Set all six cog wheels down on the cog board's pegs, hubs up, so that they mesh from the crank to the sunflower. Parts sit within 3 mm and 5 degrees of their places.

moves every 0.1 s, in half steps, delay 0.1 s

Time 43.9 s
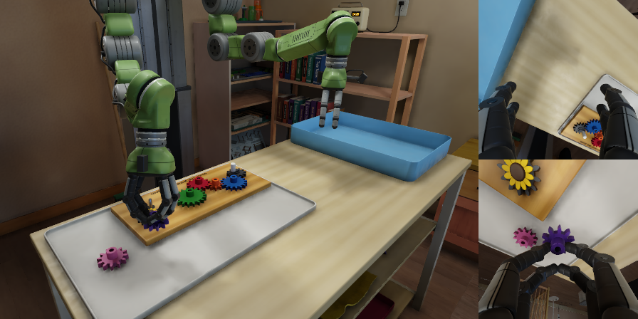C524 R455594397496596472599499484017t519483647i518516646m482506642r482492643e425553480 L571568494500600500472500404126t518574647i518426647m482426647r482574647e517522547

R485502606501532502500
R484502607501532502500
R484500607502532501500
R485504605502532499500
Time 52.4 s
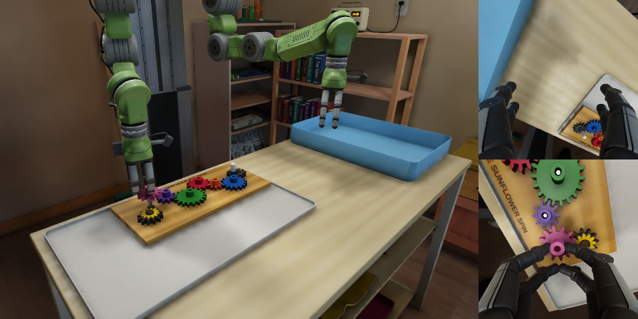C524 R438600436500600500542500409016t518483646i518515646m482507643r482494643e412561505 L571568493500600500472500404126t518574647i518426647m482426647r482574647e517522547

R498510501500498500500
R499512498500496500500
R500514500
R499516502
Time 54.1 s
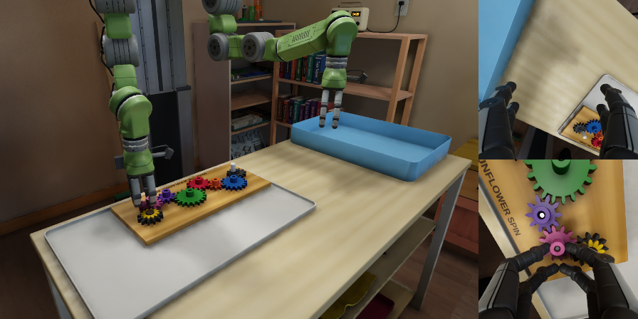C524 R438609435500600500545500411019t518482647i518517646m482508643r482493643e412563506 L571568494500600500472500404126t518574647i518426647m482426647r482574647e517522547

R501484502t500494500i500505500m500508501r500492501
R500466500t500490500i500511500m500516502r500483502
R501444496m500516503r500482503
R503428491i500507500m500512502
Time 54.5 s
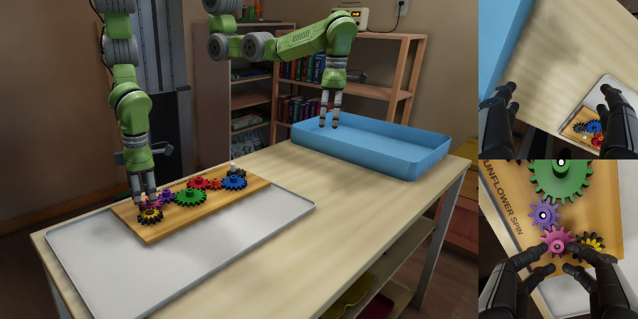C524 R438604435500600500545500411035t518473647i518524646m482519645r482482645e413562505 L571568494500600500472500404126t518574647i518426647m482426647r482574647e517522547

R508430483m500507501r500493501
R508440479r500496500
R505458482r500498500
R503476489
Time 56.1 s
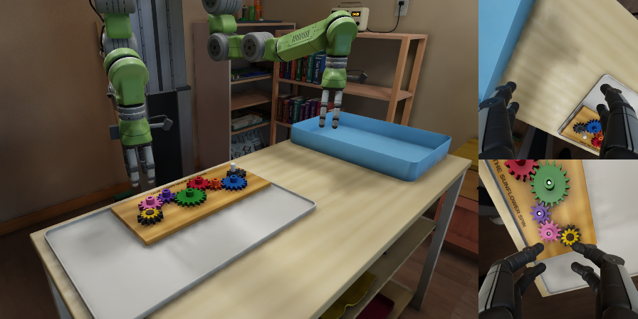C524 R440588430500600500545500411043t518471647i518529646m482529646r482471646e415552498 L571568494500600500472500404126t518574647i518426647m482426647r482574647e517522547

Re499492504
Re499492504
Re499492504
Re499492504
Re499492504
Re499492504
Re499492504
Re499492504
Re499492504
Re499492504
Re499492504
Re499492504
Re499492504
Re499492504
Re499492504
Re499492504
Re499492504
Re499492504
Re499492504
Re499492504
Re499492504
Re499492504
Re499492504
Re499492504
Re499492504
Re499492504
Re499492504
Re499492504
Re499492504
Re499492504
Re499492504
Re499492504
Re499492504
Re499492504
Re499492504
Re499492504
Re499492504
Re499492504
Re499492504
Re499492504
Re499492504
Re499492504
Re499492504
Re499492504
Re499492504
Re499492504
Re499492504
Re499492504
Re499492504
Re499492504
Re499492504
Re499492504
Re499492504
Re499492504
Re499492504
Re499492504
Re499492504
Re499492504
Re499492504
Re499492504
Re499492504
Re499492504
Re499492504
Re499492504
Re499492504
Re499492504
Re499492504
Re499492504
Re499492504
Re499492504
Re499492504
Re499492504
Re499492504
Re499492504
Re499492504
Re499492504
Re499492504
Re499492504
Re499492504
Re499492504
Re499492504
Re499492504
Re499492504
Re499492504
Re499492504
Re499492504
Re499492504
Re499492504
Re499492504
Re499492504
Re499492504
Re499492504
Re499492504
Re499492504
Re499492504
Re499492504
Re499492504
Re499492504
Re499492504
Re499492504
Re499492504
Re499492504
Re499492504
Re499492504
Re499492504
Re499492504
Re499492504
Re499492504
Re499492504
Re499492504
Re499492504
Re499492504
Re499492504
Re499492504
Re499492504
Re499492504
Re499492504
Re499492504
Re499492504
Re499492504
Re499492504
Re499492504
Re499492504
Re499492504
Re499492504
Re499492504
Re499492504
Re499492504
Re499492504
Re499492504
Re499492504
Re499492504
Re499492504
Re499492504
Re499492504
Re499492504
Re499492504
Re499492504
Re499492504
Re499492504
Re499492504
Re499492504
done
